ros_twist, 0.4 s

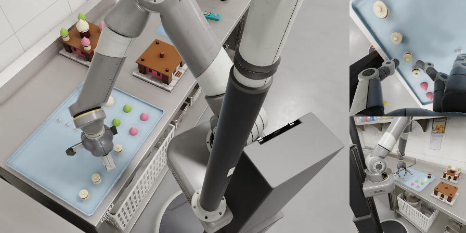R 302 336 73, 0 0 -100, 100 3 0, 43, tips 0 -34 176, 30 122 159, 0 32 178, -30 122 160. Base. Camera -227 360 1031, 49 -28 -83, -49 -87 1

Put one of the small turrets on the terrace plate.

twist: {linear: {x: 0.000, y: 0.001, z: -0.030}, angular: {x: -0.01, y: 0.02, z: 0.00}}
gripper: {position: 0.042}
thumb: {thumb_x: 0.000, thumb_y: 0.000, thumb_z: 0.000}
index: {index_x: 0.000, index_y: 0.000, index_z: 0.000}
middle: {middle_x: 0.000, middle_y: 0.000, middle_z: 0.000}
ring: {ring_x: 0.000, ring_y: 0.000, ring_z: 0.000}
cmd_vel: {linear: {x: 0.000, y: 0.000}, angular: {z: 0.000}}
